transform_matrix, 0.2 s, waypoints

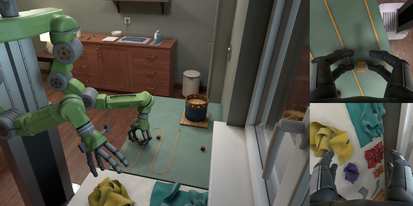R 559 -81 1028, 57 0 -82, 82 0 57, 126, tips 18 -74 147, 18 74 147, -18 74 147, -18 -74 147. L 395 305 806, -1 -31 -95, -100 6 -1, 31, tips 18 23 131, 18 -24 131, -18 -23 131, -18 24 131. Base. Camera 1019 -508 1638, -47 74 -49, 85 53 0
right matrix: 0.001 0.820 0.572 0.559 1.000 -0.001 -0.001 -0.081 0.000 0.572 -0.820 1.028; gripper: 0.126; thumb: 0.018 -0.074 0.147; index: 0.018 0.074 0.147; middle: -0.018 0.074 0.147; ring: -0.018 -0.074 0.147
left matrix: -0.063 -0.998 -0.014 0.395 -0.949 0.064 -0.307 0.305 0.308 -0.006 -0.951 0.806; gripper: 0.031; thumb: 0.018 0.023 0.131; index: 0.018 -0.024 0.131; middle: -0.018 -0.023 0.131; ring: -0.018 0.024 0.131
base: 0.000 0.000 0.000

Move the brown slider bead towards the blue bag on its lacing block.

right matrix: 0.001 0.821 0.571 0.559 1.000 -0.001 -0.001 -0.081 -0.001 0.571 -0.821 1.028
left matrix: -0.062 -0.998 -0.015 0.395 -0.949 0.064 -0.308 0.305 0.308 -0.005 -0.951 0.806; gripper: 0.024; thumb: 0.018 0.016 0.131; index: 0.018 -0.019 0.131; middle: -0.018 -0.018 0.131; ring: -0.018 0.019 0.131
